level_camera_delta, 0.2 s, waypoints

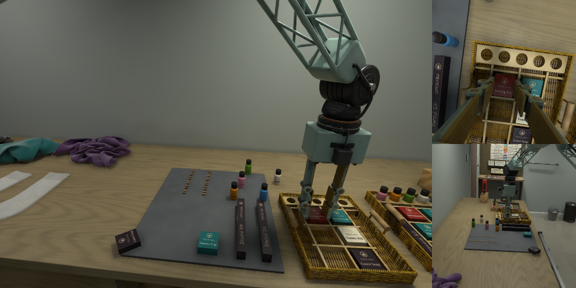R 288 393 484, 0 100 0, 100 0 -5, 45. Base. Camera 442, 1 39 92, 100 -2 0

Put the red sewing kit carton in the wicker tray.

R500500500500500500515
